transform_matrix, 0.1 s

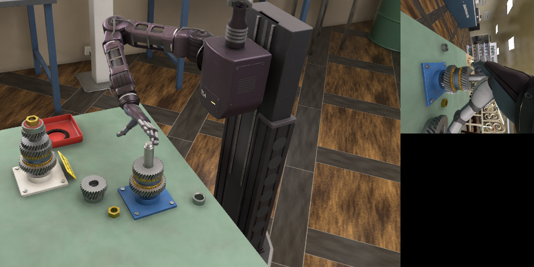R 385 16 144, 47 46 -75, -50 84 21, 81, tips 13 -31 89, 18 110 89, 3 111 91, -10 111 88, -26 105 70. Base. Camera 846 1045 992, -46 -68 -58, -86 50 10
matrix: -0.732 -0.496 0.466 0.385 -0.275 0.842 0.465 0.016 -0.623 0.212 -0.753 0.144; gripper: 0.081; thumb: 0.013 -0.031 0.089; index: 0.018 0.110 0.089; middle: 0.003 0.111 0.091; ring: -0.010 0.111 0.088; little: -0.026 0.105 0.070
base: 0.000 0.000 0.000

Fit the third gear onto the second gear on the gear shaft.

matrix: -0.829 -0.377 0.414 0.401 -0.201 0.890 0.408 0.006 -0.522 0.255 -0.814 0.139; middle: 0.003 0.110 0.091
